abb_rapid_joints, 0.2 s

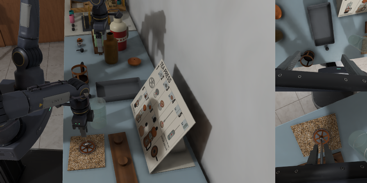R joints 33 39 60 112 -56 70 -125, 408 -161 106, 0 0 -100, 1 100 0, 15. L joints -19 12 -9 86 -18 86 12, 433 231 302, 0 0 -100, 0 -100 0, 110. Torso joints 458. Base. Camera 657 -877 912, -4 78 -63, 100 6 1
T_ROB_R: MoveAbsJ [33.2,39.0,60.4,112.2,-56.3,70.4,-124.5], vmax, fine, tool0;
T_ROB_R: g_MoveTo 15.2;
T_ROB_L: MoveAbsJ [-18.6,12.0,-8.9,85.8,-17.9,86.2,11.6], vmax, fine, tool0;
T_ROB_L: g_MoveTo 110.0;
Set_torso [457.6];
Set_base [0.0,0.0,0.0];

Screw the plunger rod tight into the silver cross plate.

T_ROB_R: MoveAbsJ [35.4,41.7,64.4,112.1,-58.7,73.2,-148.2], vmax, fine, tool0;
